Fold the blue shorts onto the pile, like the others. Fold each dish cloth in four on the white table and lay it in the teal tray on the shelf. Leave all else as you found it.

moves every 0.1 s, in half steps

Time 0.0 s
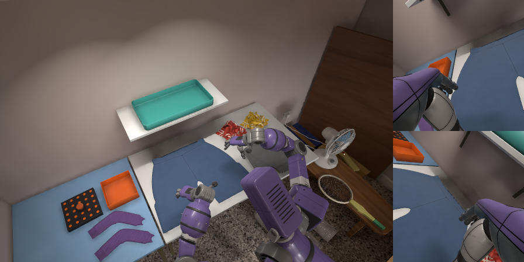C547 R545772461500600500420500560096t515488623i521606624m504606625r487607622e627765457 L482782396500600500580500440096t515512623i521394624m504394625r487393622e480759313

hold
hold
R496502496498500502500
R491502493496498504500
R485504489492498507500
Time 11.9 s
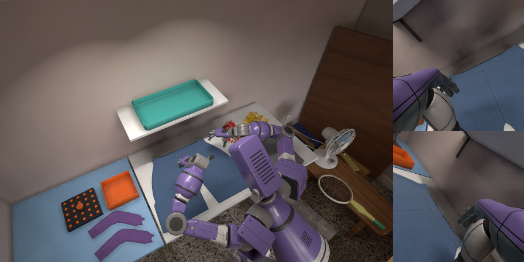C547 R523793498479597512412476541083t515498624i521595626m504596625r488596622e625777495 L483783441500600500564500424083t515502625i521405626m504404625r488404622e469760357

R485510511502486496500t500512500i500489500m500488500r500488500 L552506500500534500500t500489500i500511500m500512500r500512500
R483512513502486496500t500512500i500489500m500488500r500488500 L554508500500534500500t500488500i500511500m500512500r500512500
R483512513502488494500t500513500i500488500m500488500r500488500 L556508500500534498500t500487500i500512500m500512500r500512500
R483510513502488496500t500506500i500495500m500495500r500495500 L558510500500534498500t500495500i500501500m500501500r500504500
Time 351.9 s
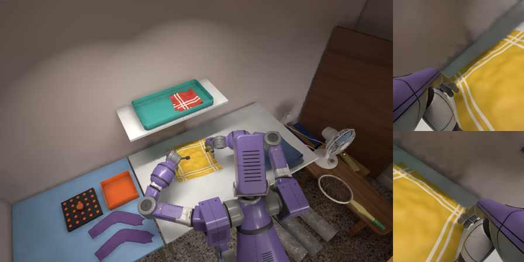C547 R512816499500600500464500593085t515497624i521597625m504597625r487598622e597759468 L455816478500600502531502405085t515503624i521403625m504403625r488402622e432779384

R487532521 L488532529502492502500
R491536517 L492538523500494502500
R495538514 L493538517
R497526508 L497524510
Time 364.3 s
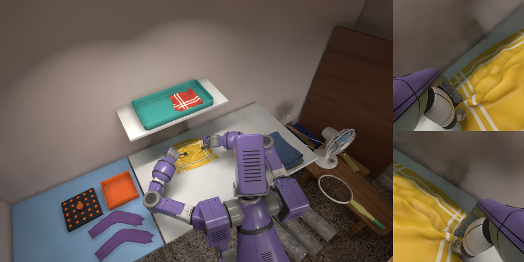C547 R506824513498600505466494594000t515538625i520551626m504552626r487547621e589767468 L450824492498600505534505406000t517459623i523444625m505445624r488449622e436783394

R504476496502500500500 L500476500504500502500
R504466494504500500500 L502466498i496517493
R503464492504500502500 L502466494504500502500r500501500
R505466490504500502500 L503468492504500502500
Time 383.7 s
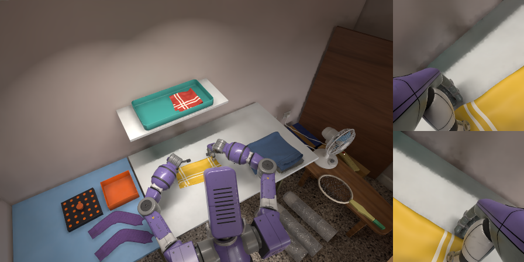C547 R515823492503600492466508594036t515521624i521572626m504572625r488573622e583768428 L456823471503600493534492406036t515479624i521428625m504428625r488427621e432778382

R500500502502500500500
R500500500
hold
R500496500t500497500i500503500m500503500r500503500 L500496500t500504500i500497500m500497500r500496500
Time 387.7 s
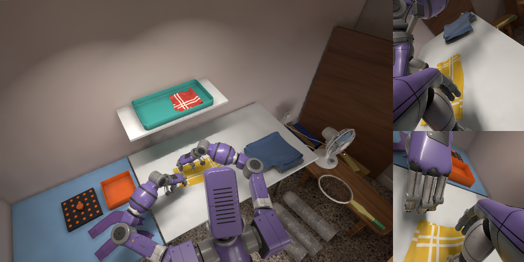C547 R473809458500600500400500501048t515515624i521578625m504578625r488579622e564769430 L465809426500600500422500437062t515491624i521415625m504415625r488414622e407779352

R436514452500466500500e439512492 L520514476500530500500
R434514453500466500500 L522514476500530500500
R441512458500470500500 L521512480498526500500
R460508471500482502500 L515508487498516500500
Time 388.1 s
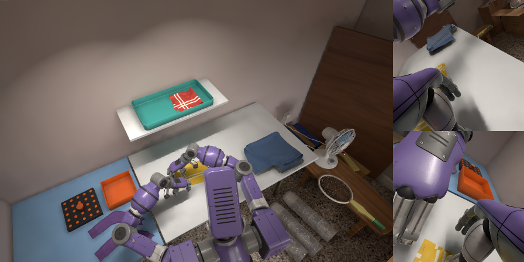C547 R460812448501600500403501477048t515515624i521578625m504578625r488579622e550771428 L469812421500600500411500455062t515491624i521415625m504415625r488414622e408781353

L506502496500506500500
R500500500500500500500
hold
hold
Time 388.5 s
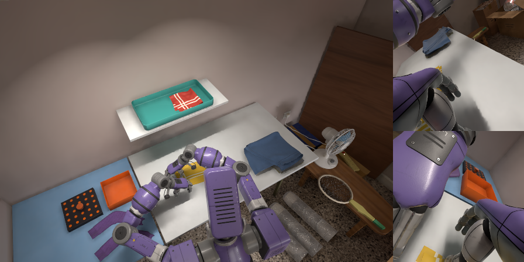C547 R458812447500600500403500474048t515515624i521578625m504578625r488579622e548772427 L470812421500600500409500458062t515491624i521415625m504415625r488414622e408781353

hold
hold
B504499500
B517496500
B532493500
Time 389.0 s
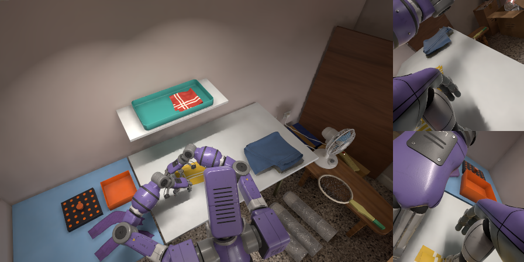C547 R458811448500600501403500474048t515515624i521578625m504578625r488579622e548772430 L470811422500600501410500457062t515491624i521415625m504415625r488414622e408781356

B542492499
B542492499
B531494500
hold
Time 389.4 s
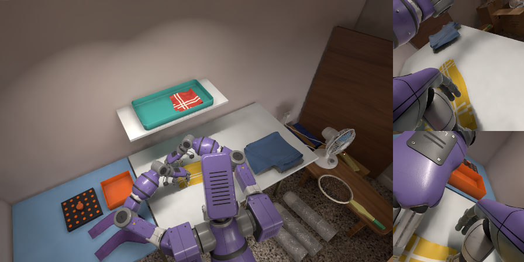C547 R456813467500600500403500474048t515515624i521578625m504578625r488579622e545772446 L467812440500600500410500457062t515491624i521415625m504415625r488414622e405781372

hold
hold
hold
hold
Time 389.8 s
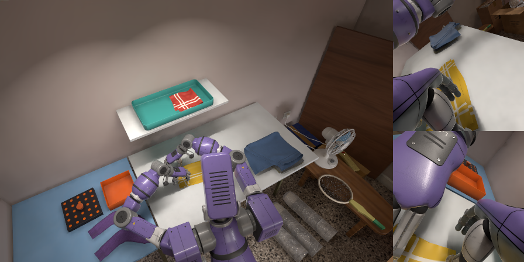C547 R455812465500600500403500474048t515515624i521578625m504578625r488579622e545772446 L467812439500600500410500457062t515491624i521415625m504415625r488414622e405781372

hold
hold
R496508504496496498500 L511508509
R495518508494492498500 L521518519502500502500
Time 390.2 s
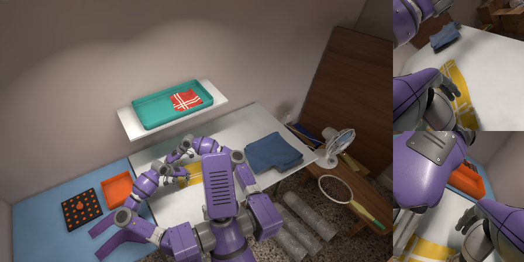C547 R455812466501600499404500473048t515515624i521578625m504578625r488579622e544772446 L468812440500600500410500457062t515491624i521415625m504415625r488414622e406781373

R495526508492488499500 L524526520504500502500
R494526504492488499500 L519526517
R494526504492488497500 L513526511504500500500
R496528502492490497500 L511528507
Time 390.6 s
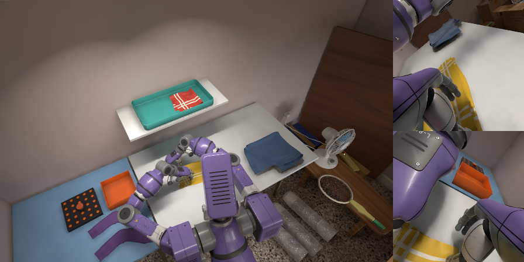C547 R454817467502600494406500466048t515515624i521578625m504578625r488579622e536775443 L472817444499600502410500457062t515491624i521415625m504415625r488414622e408784376

R500532502496494498500 L504532504502500502500
R502532500 L502532502
R500520500500500500500 L500520502
hold
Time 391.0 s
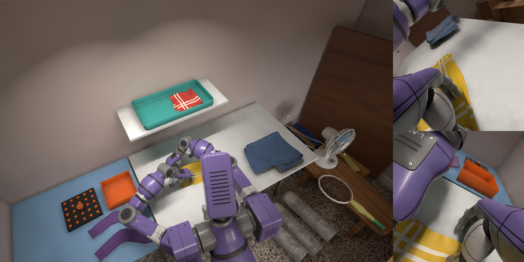C547 R454824467503600491407500463048t515515624i521578625m504578625r488579622e534778442 L473824445498600503410500457062t515491624i521415625m504415625r488414622e408787376

L500500500
hold
hold
R500502500502500500500 L500502500500500496500
R500504500504500502500 L500504500498500494500
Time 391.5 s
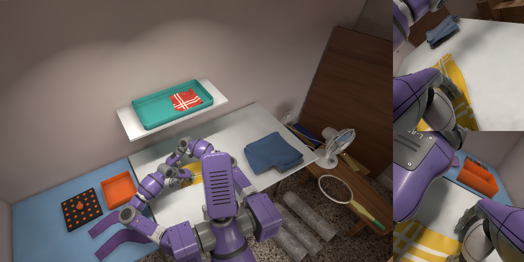C547 R454824467503600492407500463048t515515624i521578625m504578625r488579622e534778442 L473824445499600503410501457062t515491624i521415625m504415625r488414622e408787376

R500506500504500502500 L498506500498500494500
R500504500504500502500 L500506502498500494500
hold
R502502500 L500502500
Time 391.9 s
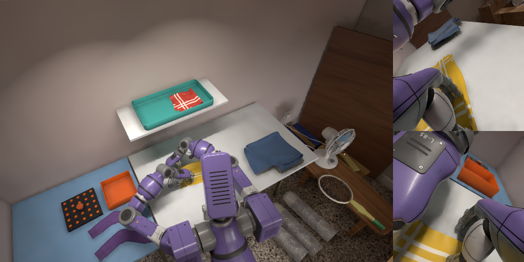C547 R454824467502600494407500463048t515515624i521578625m504578625r488579622e536779443 L473825445503600502410504457062t515492624i521415625m504415625r488414622e408788376

hold
R500500500
Rt500501500r500499500
R500500500t500505500i500495500m500496500r500495500
R504500502
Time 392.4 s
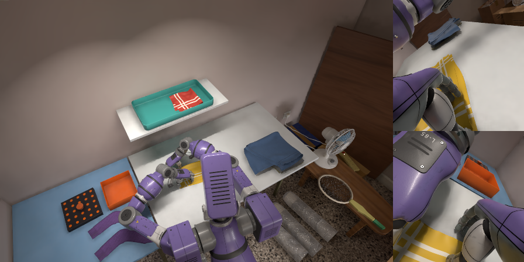C547 R454825467502600494407500463046t515516624i521577625m504578625r488578622e536779443 L473825445503600502410504457062t515492624i521415625m504415625r488414622e408788375

R506500504t500505500m500496500r500495500
R506500504t500504500i500496500m500496500r500494500 Lt500501500
R506500502t500504500i500496500m500496500r500494500
R506500502t500504500i500496500m500496500r500494500 Lt501501501
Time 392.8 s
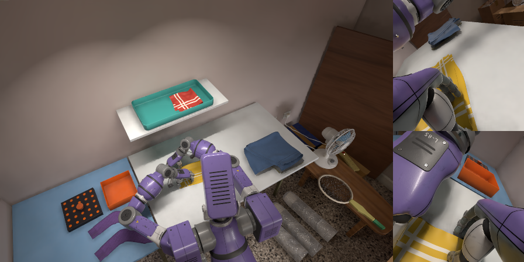C547 R456825468502600494407500463033t515523624i521570625m504572625r488569622e537779443 L473825445503600502410504457062t515492624i521415625m504415625r488414622e408788375

R506500504t500504500i500496500m500496500r500494500
R506500504t500504500i500496500m500496500r500494500
R506500502t500504500i500496500m500496500r500494500
R506500502t500505500i500496500m500496500r500494500
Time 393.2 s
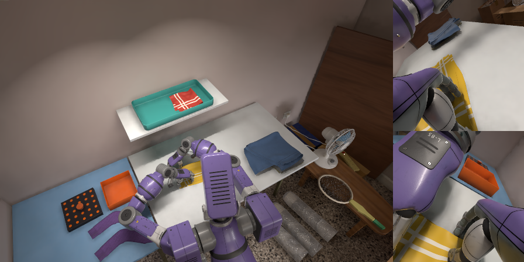C547 R457825468502600494407500463024t515527624i521566625m504567625r488562622e538779444 L473825445503600502410503457062t515492625i521415625m504415625r488414622e408788376

R506502504t500505500i500496500m500496500r500494500
R508502503t500505500i500496500m500496500r500494500
R508500503t500504500i500495500m500496500r500494500 Lt500501499
R506500502t500505500i500495500m500496500r500494499
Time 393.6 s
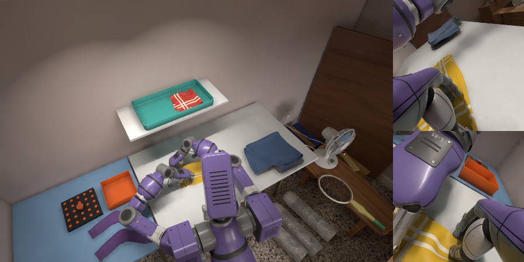C547 R459825469502600494407500463014t515533625i521561625m504562625r488555622e540780444 L473825445503600502410503457062t515492625i521415625m504415625r488414622e408788376

R506500502t500505500i500495500m500496500r500494499
R506500504t500505500i500495500m500496500r500494500
Rt500505500i500495500m500495500
R502500500t500505500i500495500m500495500r500496500
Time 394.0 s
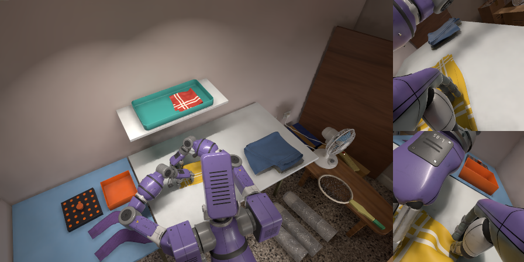C547 R459825469502600494407500463004t515538625i521556626m504558625r488549622e541780444 L473825445503600502410503457063t515492624i521415625m504415625r488414622e408788375

Rt500505500i500494500m500495500 L500500500
Rt500506500i500494499m500495500
Rt500507499i500493498m500495500
Rt500508499m500495500 Lt501500500
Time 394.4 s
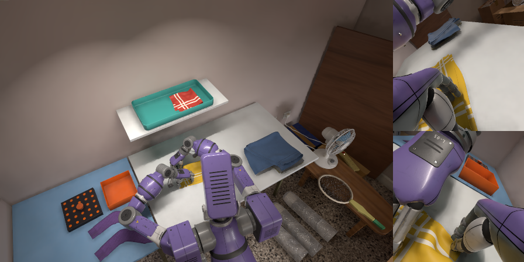C547 R460824469502600494407500463000t515540626i521553626m504552626r488547622e541780445 L473825445503600502410504457063t515492624i521415625m504415625r488414622e408788375

Rt500503499i500497499m500494500
Rt500507498i499495499m500498499
Rt501513496i499490497m500496498
Rt501518495i499488496m501496498 Lt500499501
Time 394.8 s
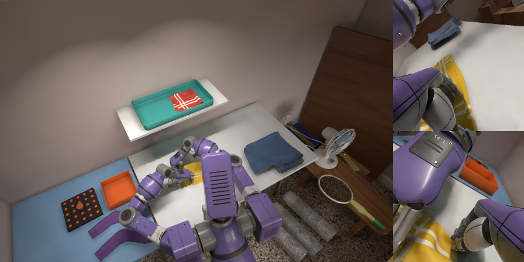C547 R460824469502600494407500463000t514542625i521552626m504549625r488547622e541780445 L473825445503600502410504457063t515492624i521415625m504415625r488414622e408788375

Rt502517495m501496498
hold
Rm500495498
hold
Rt503511496i499494497m500497498r500502501
R498500500t502495501i500508502m500509501r499511502
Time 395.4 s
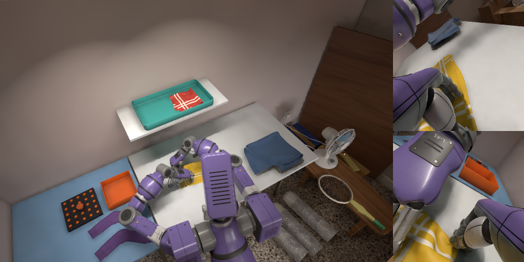C547 R460824469502600494407500463000t513545625i522548625m504550626r488547622e541780445 L473825445503600502410503457062t515492625i521415625m504415625r488414622e408788376

R498498500t502469502i500530503m499533502r497535503 Lt500500499
R496494498t501457500i500544501m499543501r499543500
R496490498t502459498m501530499r500531499
R496484500t501472495i499521496m501515497r503513498
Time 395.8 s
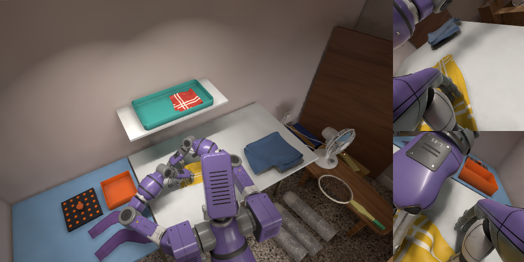C547 R459823469502600494407500463070t515504625i522589627m503589627r486589623e540779444 L473825445503600502410503457062t515492624i521415625m504415625r488414622e408788376

R498480500t501490498i499508498m501506498r502507498
R500476500t500498500i499503499e502480502
R502476500t501502501
R504480502t500502501 Lt499499500
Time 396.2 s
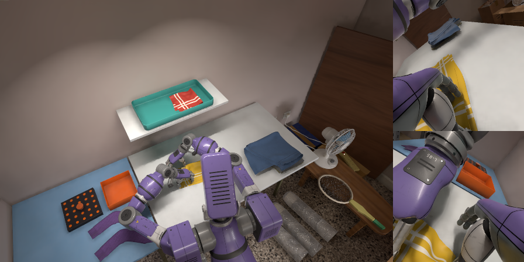C547 R459819469502600494407500463080t515498624i521593626m504594625r488594622e540776445 L473825445503600502410504457062t515492624i521415625m504415625r488414622e408788376

R506486502
R508490503t499501500
R506494504
R506498502
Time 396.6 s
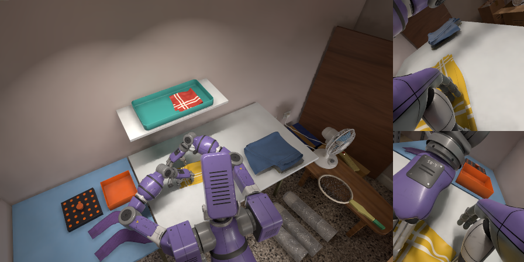C547 R460817470502600494407500463079t515500625i521593625m504594625r488594622e542775445 L473825445503600502410504457062t514492624i521415625m504415625r488414622e408788375

R504500502 Lt500500501
R502502502
R500504500 Lt501501500
R500506500
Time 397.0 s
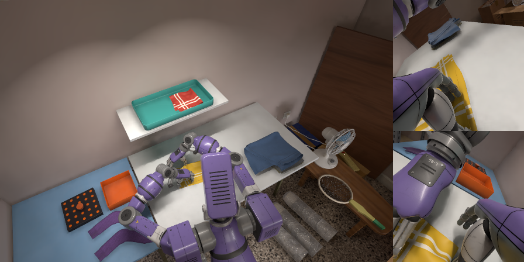C547 R461817470502600494407500463079t515500625i521593625m504594625r488594622e542775445 L473825445503600502410504457062t515492625i521415625m504415625r488414622e408788376

R500506500
R500506500
hold
hold
hold
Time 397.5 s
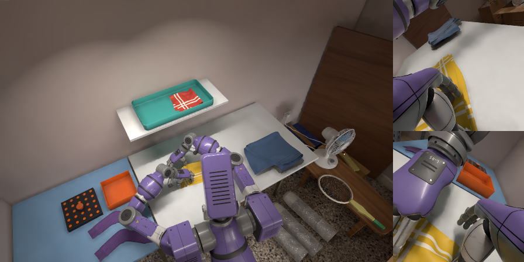C547 R461818470502600494407500463079t515500625i521593625m504594625r488594622e542776445 L473825445503600502410504457063t515492624i521415625m504415625r488414622e408788376

R508500501500502500500
R514502501500506500500
R514502501500508500500
R512502501500508500500
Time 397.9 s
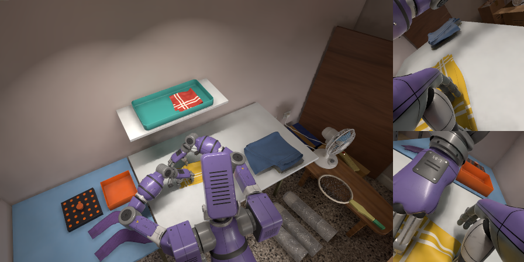C547 R463818470502600494406500466079t515500625i521593625m504594625r488594622e546776446 L473825445503600502410504457063t515492624i521415625m504415625r488414622e408788375

R508502501500508500500
R506502502500508500500
R504506502 Lt500499501
R502514500
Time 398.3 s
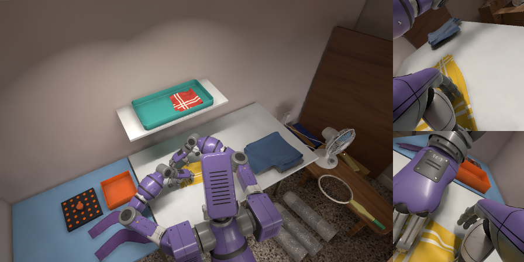C547 R464818470502600494404500471079t515500625i521593625m504594625r488594622e549777447 L473825445503600502410504457063t515492624i521415625m504415625r488414622e408788375

R500520500
R500522500
R500522500
R500520500
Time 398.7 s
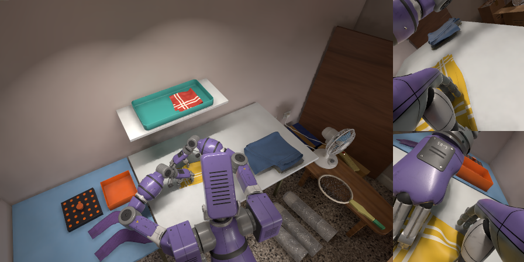C547 R464823470502600494404500470079t515500625i521593625m504594625r488594622e549779447 L473825445503600502410503457062t515492625i521415625m504415625r488414622e408788376

R500512500
R500506500 Lt500500499
hold
hold
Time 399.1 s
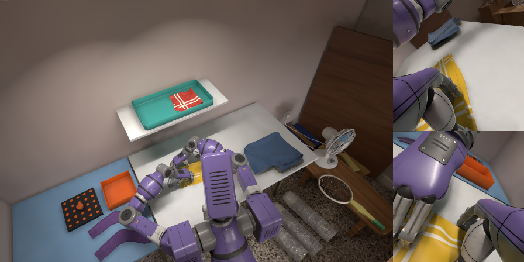C547 R464825470502600494404500471079t515500625i521593625m504594625r488594622e549780447 L473825445503600502410503457062t515492624i521415625m504415625r488414622e408788376

hold
R502500502t500502500i500498500m500497500r500497500 L502500502t500497500i500503500m500503500r500503500
R506500502t500507500i500492500m500492500r500492500 L504500502t500491500i500509500m500508500r500508500
R508500503t500511500i500488500m500488500r500488500 L506500502t500487500i500512500m500512500r500512500
R508500503t500511500i500489500m500488500r500488500 L506500502t500498500i500501500m500501500r500506500
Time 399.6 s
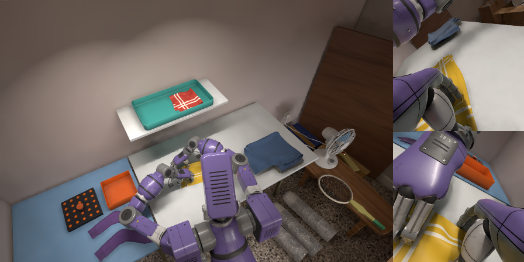C547 R465825471502600494404500471066t515506625i521586626m504587625r488587622e550780447 L473825445503600502410503457048t515485624i521422625m504422625r488421622e409788376

R506500502t500510500i500490500m500489500r500490500 L506500504500502498500t500495500i500502500m500501500r500505500
R506500502t500508500i500495500m500495500r500495500 L506500504t500492499i500504499m500501500r500504500
R506500502t500503500i500496500m500497500r500497500
R506500502t500503500 L504500502t501493499m500503500r500503500
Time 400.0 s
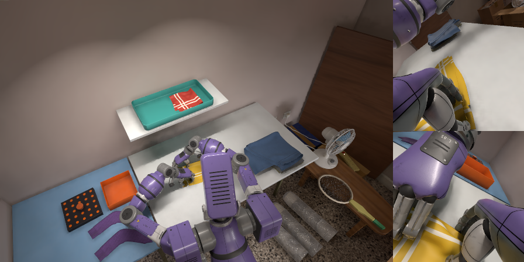C547 R467825471502600494404500471047t515515625i521577626m504577626r488578622e551780447 L475825446504600501409504458037t515477624i521427625m504424625r488427622e409789377

R506500502i500497500m500498500r500495500 L506500504502498500500t500495500i500504500m500503500r500504500
R508500503t500506499i500495499m500496499r500493500 L506500504t500496500m500503500
R508500503t500508499i500494499m500495499r500493500 L504500502t500496500i500503500m500503500r500503500
R506500502t500506499r500495500 L504500502t500497500i500503500m500504500r500503500
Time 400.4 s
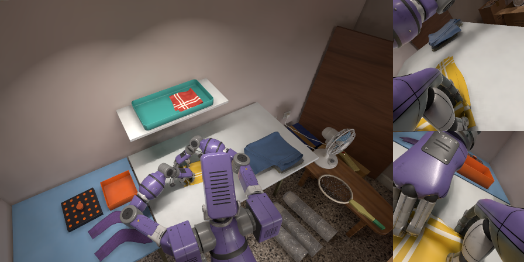C547 R468825472502600494404500471038t515520624i521572625m504574625r488571622e552780447 L476825446504600502410505457028t515472623i521431625m504427625r488431622e410789377

R504500502t500502500m500497500r500496500 Lt500499500r500503500
Rr500496500 Lt500501500r500504500
R500500500t500499500 Lm500502500
Rm500499500r500498500 Lr500503500
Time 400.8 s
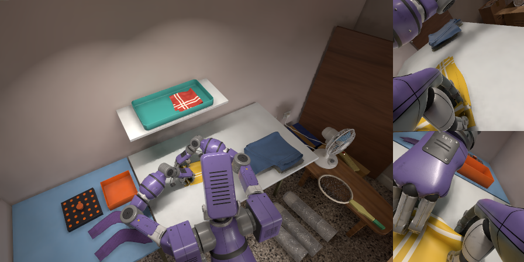C547 R469825472502600494404500471033t515522624i521570625m504571625r488566622e553781447 L476825446504600502410505457025t515472623i521433625m504431625r488435622e410789378

Rt500499500 Lt500502500
Lt500502501i500499501
Ri500499501
R502500500t500503500i500497500m500498500r500499500 L502502502500500498500t500496500i500502500m500501500
R504500502t501508499i500495500m500497500 L504502502t501491498i500506499m500503500
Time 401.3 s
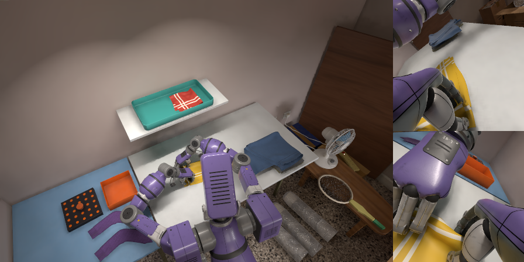C547 R469825472502600494404500470033t515522624i521569625m504570625r488565622e553781447 L476825446504600502410505457026t515473624i521432625m504432625r488437622e410789378

R506500502t501510499i500494499m500496500e506492502 L504502502t501490497i500506498m500503499r500501500
R506500502i500495499m500496499r500498500 L504502502t500492498i500505499m500503499r500502500
R506498502t500506499i500495499m500496500r500497500 L504500502t500495499m500502499
R506500502t500505499i500496500m500496500r500496500 L506500502i500502500
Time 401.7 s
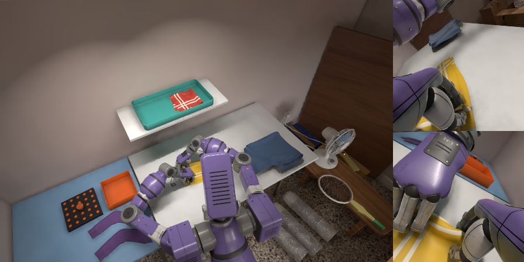C547 R470825472502600494404500471016t516532623i521562624m504564624r488563622e554780448 L477825447505600502410505457011t516463622i521439624m504436624r488438622e410789378

R506500504 L506500504m500502500r500501500
R508500503t500503500i500497500m500497500r500497500 L504500504502502498500t500498500i500502500r500502500
R508500501t500503499i500496499m500497499r500497500 L504500502m500502500
R506500502t500503499r500497500 L504500502i500502500
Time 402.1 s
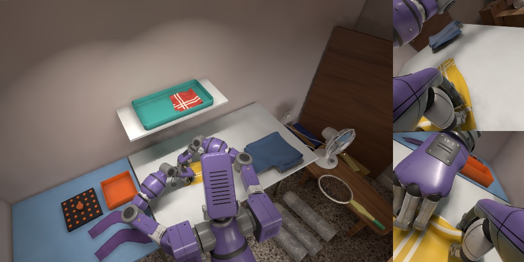C547 R472825473502600494404500471010t516536622i521559624m504561624r488559622e556780448 L478825447506600503409507458008t516461622i521441624m504437624r488440622e411789379

R506502502t500503500i500497500m500497500r500497500 L506500502t500498500i500502500m500502500r500502500
R506502502 L504500504
R504500502t500503500 Lt500498499i500502499m500502500r500502500
Rt500504499i500496499m500497499r500498500 Lt500497499i500503499m500502500r500502500
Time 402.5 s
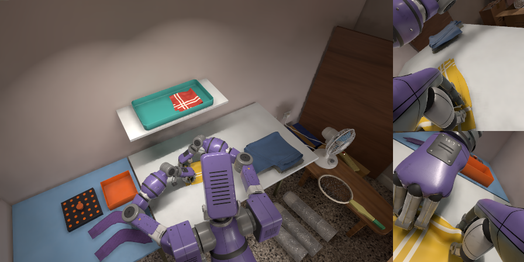C547 R473825473502600494404500470006t516537623i521558625m504559625r488557622e556780448 L479825448506600503409507458004t516460622i521442624m504440624r488442622e411790379

Rt500504499r500497500
Ri500496499m500497499
hold
Rt500505499
Ri499496499m500497500
Rr500499500 Lm500501500
Rt499506498i500495499m500496499
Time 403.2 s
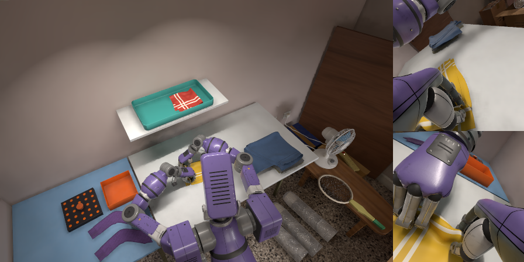C547 R473825473502600494404500471005t516537623i521557625m504558625r488553622e556780448 L479825448506600503409507458003t516460622i521443624m504441624r488443622e411790379

Rt500511497i500492498m501495498r500498500 Lt501493498i500505499m500502500r500501500
Rt501520492i499486495m501492497 L500498500t502483493i499510496m500505498
R500498500t502525489i499484493m501490496 Lt502478490i499513495m500506497
Rt502525488i499482492r500498500 Li499514494m500506497r500501500
Rm500492497 Lt503479490r500501500
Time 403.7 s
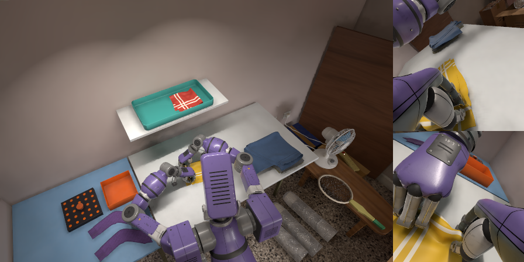C547 R473824473502600494404500470001t517539623i522556625m504554624r488551622e556780448 L479825448506600503409507458000t516458622i521443624m504443623r488444622e411789379

Rt502526488 Lt503479490i499515494m500506498r500502500
Lt503478490
Ri497482492m501492496r500499500 Li499516494m501506498
Rt502526487i497481492m501491496 Lm501506498r500501500
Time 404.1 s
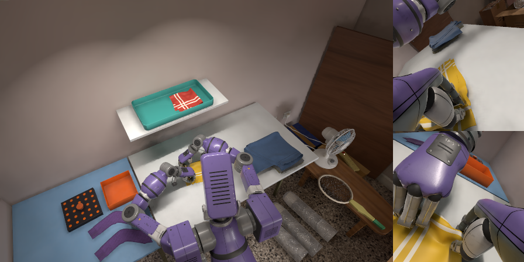C547 R473824473502600494404500471000t516540623i517557625m504553624r488550622e556780448 L479825448506600503409507458000t516457622i520442625m504443624r488446622e411789379

R502500500 L500498500t503478489i500517493m501507497r500501500
R502492500 L502490500t503477489i500517493r500502500e498488502
R502484500t503526488r500499500 L502484500m500507497
R502480502 L502480500
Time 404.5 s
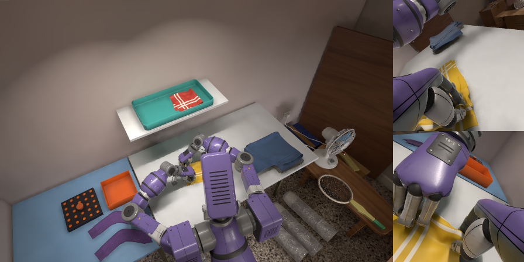C547 R473823473502600494404500471000t516540623i516557625m504552624r488549622e557779448 L479823448506600503409506458000t517458622i522443625m504444624r488447622e411788380

R502480502i503479492 L502480502498498502500i498518493
R502480502 L504480502t502476488m501507497
R502484500t502527487 L504484502
R502490500m501492496r500499500 L502490500m501507497r500501500
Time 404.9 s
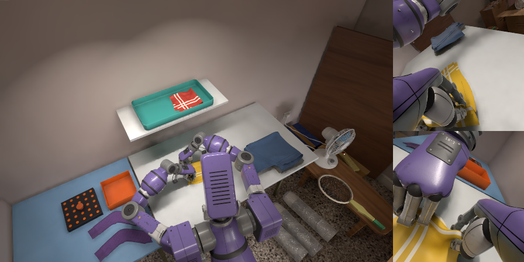C547 R474819473502600494404500471000t518541623i529553625m504552624r488548622e557777448 L480819448505600502410505457000t517458622i524443625m505444624r488447622e411786381

Ri491484492
Ri490484493m500491496
Lm500508497
Ri492483492
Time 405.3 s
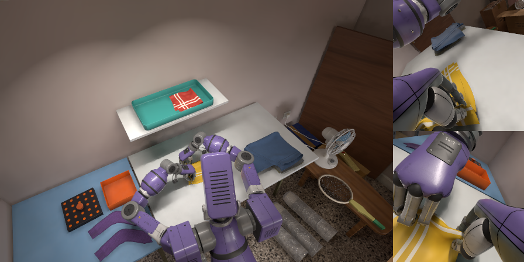C547 R474818473502600494404500471000t516542622i517557627m503550624r488548622e557777448 L480819448505600502410505457000t517458623i524443625m505445625r488448622e411786381

Ri500477490
Rt503526488 Lt501475488
Li496518493
hold
